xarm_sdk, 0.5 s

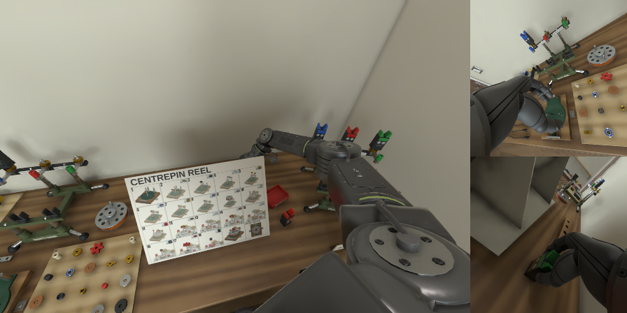R 554 -350 872, 0 0 -100, 30 95 0, 31, tips 13 16 105, 20 60 106, 5 60 106, -8 34 55, -18 33 50. L 444 409 1042, -1 0 -100, -99 -15 1, 44, tips 12 -11 105, 20 -67 105, 6 -68 105, -8 -34 55, -18 -33 50. Base. Head -30 43. Camera 125 -42 1473, 63 -37 -68, -51 -86 0
right.set_servo_cartesian([553.6, -350.1, 871.7, 179.8, -0.1, 162.4])
right.set_gripper_position(330)
right.move_thumb(12.7, 16.0, 104.8)
right.move_index(20.2, 59.9, 105.6)
right.move_middle(5.1, 59.8, 105.8)
right.move_ring(-8.3, 34.2, 55.1)
right.move_little(-17.6, 33.0, 49.8)
left.set_servo_cartesian([444.3, 409.1, 1042.1, 179.4, 0.3, -81.4])
left.set_gripper_position(466)
left.move_thumb(12.4, -10.8, 104.6)
left.move_index(20.3, -67.2, 105.1)
left.move_middle(5.7, -67.9, 104.9)
left.move_ring(-7.9, -33.8, 55.1)
left.move_little(-18.1, -33.2, 49.8)
base.move(0.0, 0.0, 0.0)
head.move(-30.4, 43.1)

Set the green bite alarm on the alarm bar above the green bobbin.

right.set_servo_cartesian([553.5, -350.5, 871.6, 179.7, -0.1, 162.4])
right.set_gripper_position(152)
right.move_thumb(13.7, 34.0, 100.8)
right.move_index(19.0, 50.4, 103.2)
right.move_middle(5.2, 50.4, 102.2)
right.move_ring(-8.2, 34.2, 50.8)
right.move_little(-16.8, 33.1, 46.3)
left.set_servo_cartesian([444.3, 408.9, 1042.2, 179.4, 0.2, -81.4])
left.set_gripper_position(468)
left.move_thumb(12.5, -10.9, 104.6)
left.move_index(20.3, -67.4, 105.1)
left.move_middle(5.7, -68.0, 104.8)
left.move_ring(-7.9, -33.7, 54.6)
left.move_little(-18.0, -33.3, 49.8)
head.move(-30.3, 43.1)
